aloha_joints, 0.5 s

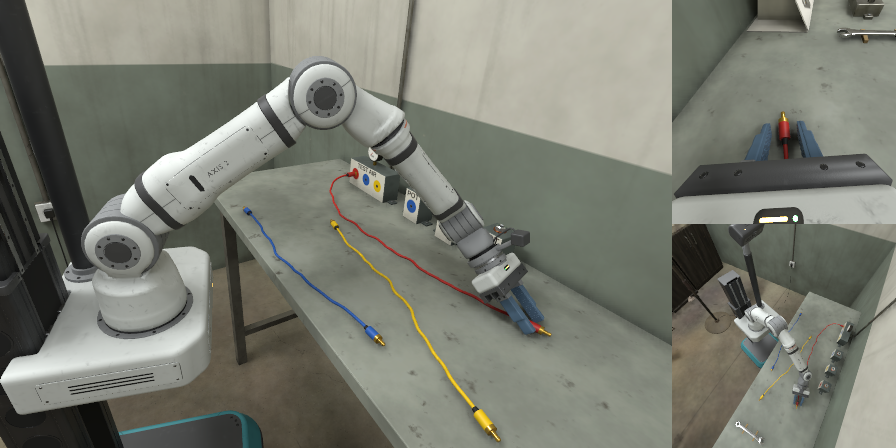R joints 6 48 88 -81 40 -61, 754 -211 17, 40 -68 -62, -86 -51 0, 36. Torso joints 446. Base. Camera 242 -630 494, 25 85 -47, 97 -26 5
[0.098, 0.841, 1.531, -1.420, 0.698, -1.065, 0.33, 0.446, 0.000, 0.000, 0.000]

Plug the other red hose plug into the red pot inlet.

[0.099, 0.838, 1.535, -1.427, 0.691, -1.066, 0.00, 0.446, 0.000, 0.000, 0.000]
